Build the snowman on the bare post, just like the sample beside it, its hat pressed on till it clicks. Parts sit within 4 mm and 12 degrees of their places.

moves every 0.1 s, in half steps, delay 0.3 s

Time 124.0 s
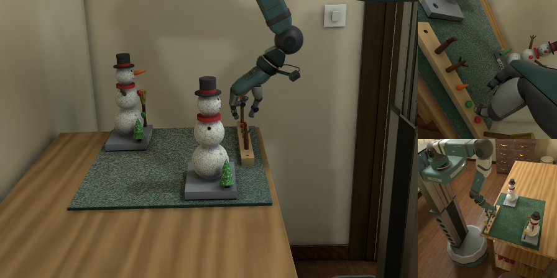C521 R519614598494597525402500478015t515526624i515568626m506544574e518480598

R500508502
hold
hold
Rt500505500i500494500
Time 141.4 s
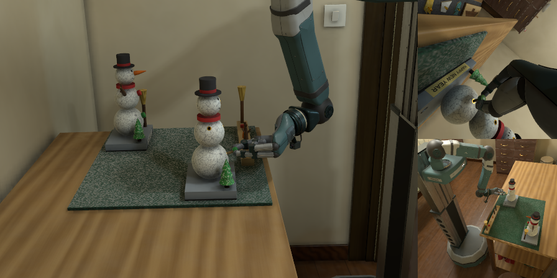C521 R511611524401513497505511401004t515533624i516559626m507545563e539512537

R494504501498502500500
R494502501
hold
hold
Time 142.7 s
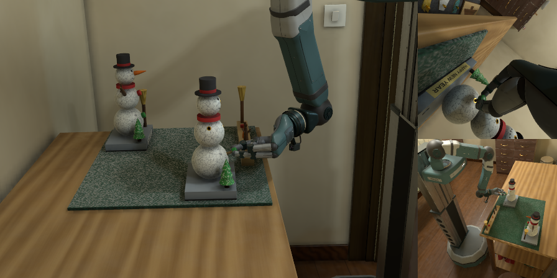C521 R510611525401513497504508400004t515533624i516559626m507545563e539513537

hold
hold
R496500499
hold
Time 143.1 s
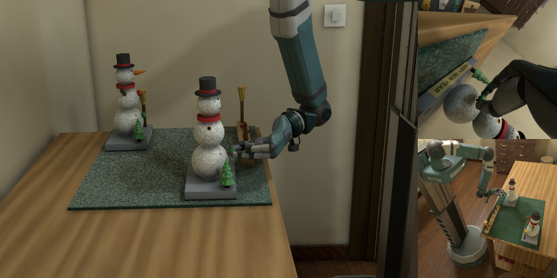C521 R509612525401514498503508400004t515533624i516559626m507545563e539513538

Rt501506498i501494498
R498500498t500502499i500498499
R500500498t500499500i500501500
R507496497500498500500t500497500i500503500
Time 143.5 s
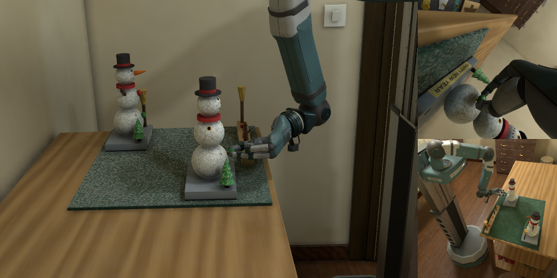C521 R509612525401514498503507400004t515533624i516559626m507545563e539513538

R514494499
R518492499500496500500
R520492502t500501500i499502500m500500502
R512494500m500498506
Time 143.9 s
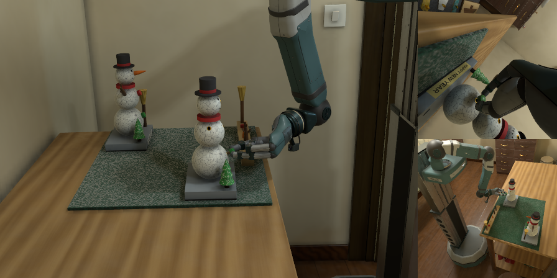C521 R509611524401514497504507400007t515531624i516561626m507545563e539513538

Ri500500499m500499504
Rt500501500m500499507
hold
Rt500504500i500496500m500500506
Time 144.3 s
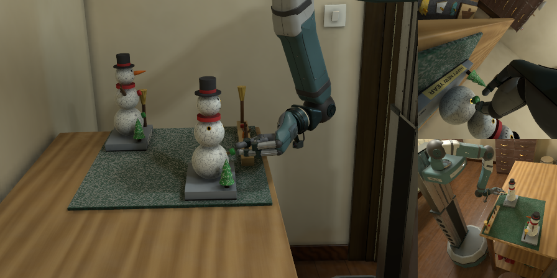C521 R513610524401515496505507400008t515531624i515563626m507544566e540512536

Rt500504500
Rt500504500i500496500
Rt500504500i501495500
Rt500504500
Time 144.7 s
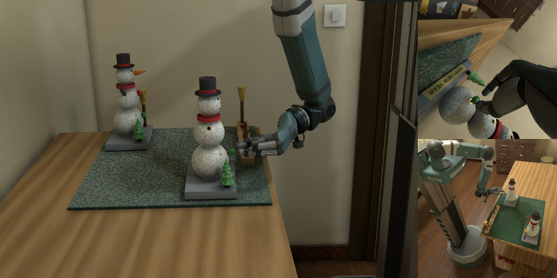C521 R513610524401514496505507400004t515533624i516561625m507543573e540512536

Rt500504500i501495500
Rt500504500i501495500
Rt500504500i500496500
Rt500502499i500497499
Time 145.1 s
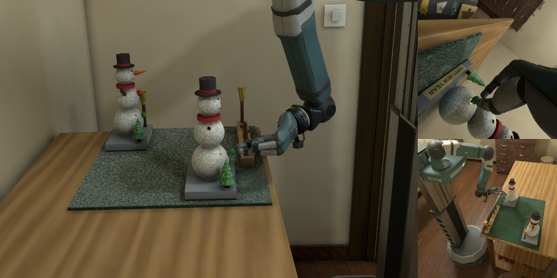C521 R513610524401514496505507400000t515538624i516555626m507544574e540512536

R496502499t500507498i501492497m500500499
R494504499i501493498m500500497
R492504501t500505499i501495499
R492504501500502500500m500500497
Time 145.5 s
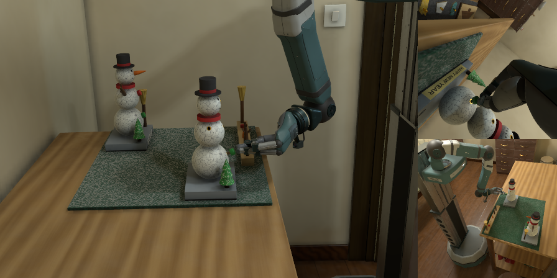C521 R513610524401514496505507400000t515540624i517552626m507544574e540512536

R490502500m500500497
R490504500t501509497i501492497
R486504499500502500500t501511496i501490496m500500497
R486504499t501509498i501493498m500500497
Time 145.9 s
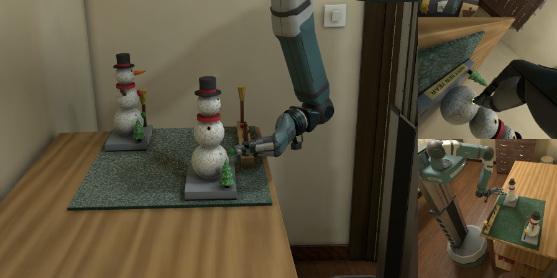C521 R511611524401514497505507400000t515541625i517551626m507544570e539513537

Rt501503500i500501501m500500501
Rm500500504
Rt501505499i500499500m500500505
Rt502509497i501493498
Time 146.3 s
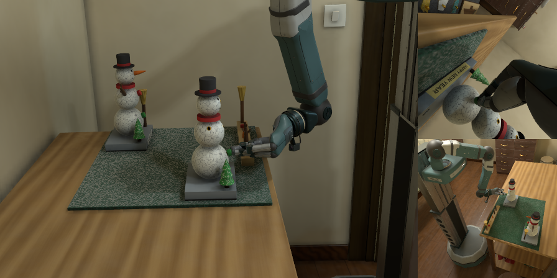C521 R510612524401514498504508400000t514540625i517550625m507544567e539513537

R500500498m499500500
R523494498500496500500t501503498i500498499m499500500
R548488507498494498500t501492500i499510501m500500502
R548480537495502485500t501485500i498518501m500500503
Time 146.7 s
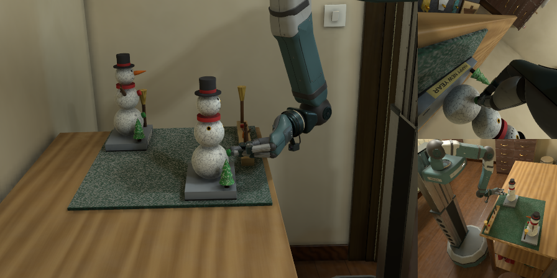C521 R509612525401514498503508400000t514541625i517552626m507544572e539513538

R534476571489516470500t501485500i499515500
R515474594485530461500t500490500
R503474602481536458500
R498476601481542458500
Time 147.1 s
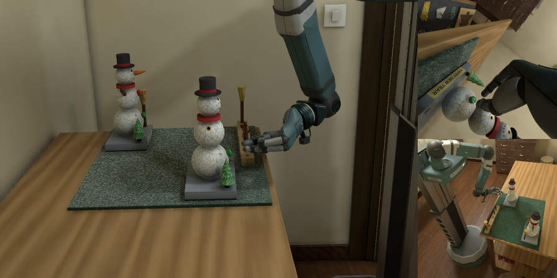C521 R517609529402521498504505400007t515532625i515563627m506544574e540512536

R496480599481544460500
R494484599480546464500
R494486597480548466500
R493490592478550467500
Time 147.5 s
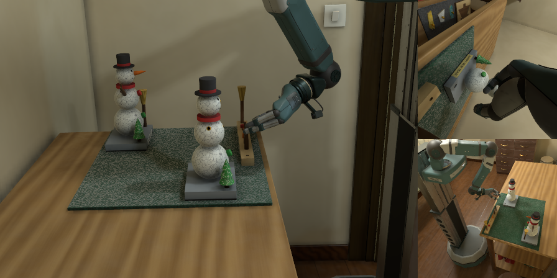C521 R519605550415550517478495403016t515526625i515568626m506544574e530501546

R493492590477550471500
R494498588478550474500
R496502589478552474500
R496508589476552475500
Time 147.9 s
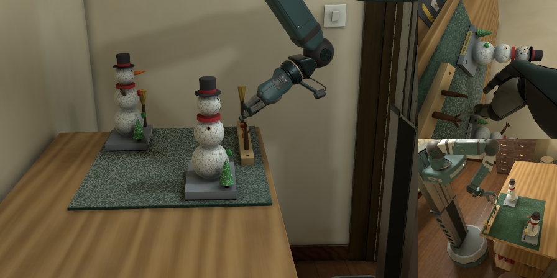C521 R519604569439572532445491417016t515525625i515568626m506544574e521491562

R494514588476554477500
R494522588477554480500
R496526589477554480500
R498530589477554481500
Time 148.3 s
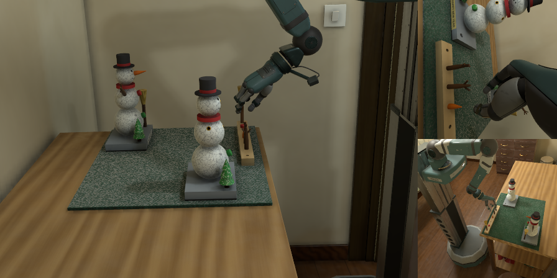C521 R519605587466587537418492444016t515525625i515568626m506544574e518482582

R497528585479550484500
R500518555486532489500
R500506522
R501500504500502500500
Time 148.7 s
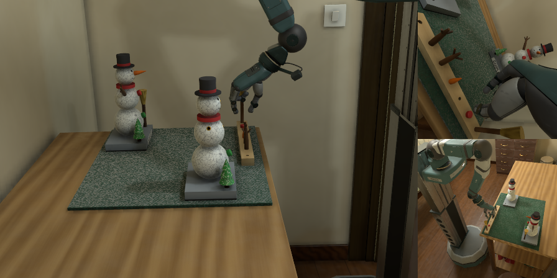C521 R519611604492595529402498480016t515525625i515568626m506544574e519478601

R500500502
R499506504
R499530508500502500500
R500554510
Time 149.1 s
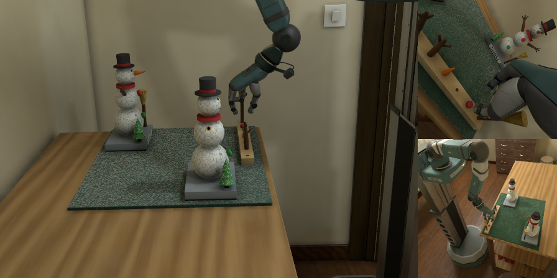C521 R519613608498597526400500490016t515525625i515568626m506544574e520477608

R498556510500504500500
R498542510
R499522506
hold
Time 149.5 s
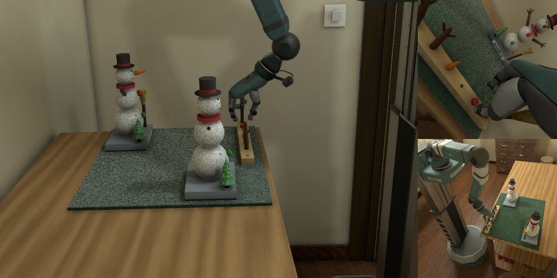C521 R519620610498597526400500492016t515525625i515568626m506544574e520483609

R502500500
hold
hold
hold
Rt500507500i500493500
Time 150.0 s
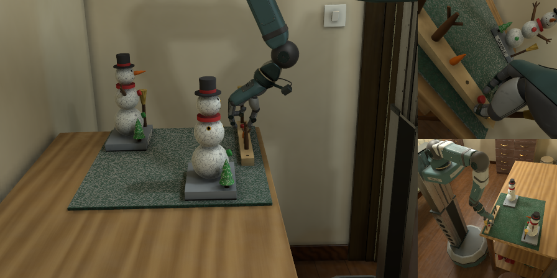C521 R519624611498597526400500493016t515525625i515568626m506544574e520489611

hold
Ri500493500
Rt500505500i501492500
R500500500t500505500i501492500
Rt500500499i501491499
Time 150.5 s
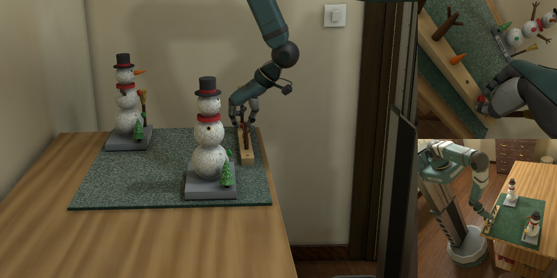C521 R519624611498597526400500493008t515531625i515563626m506544574e520489611

Rt500504499i501494498
Rt501508497i502491496m500500498
Rt501511497i502490496m500500497
Rt501510497i502489496m500500497
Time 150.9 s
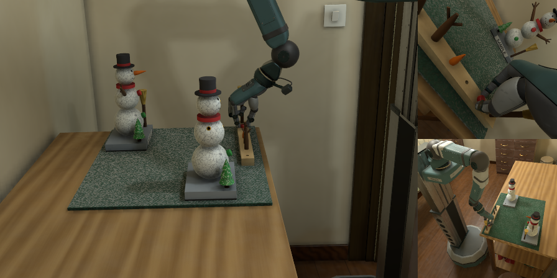C521 R519624611498597526400500493005t515532625i516559627m506544574e520488611

Rm500500497
Rm500500497
hold
Rm500500497
hold
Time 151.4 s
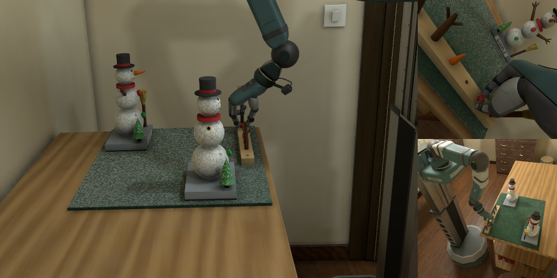C521 R519624611498597526400500493005t515532624i516560626m506544570e520488611

Rm500500497
R500500500
R500498500m500500497
hold
R500494500
R500486500m500501498
R500484500
R500486500
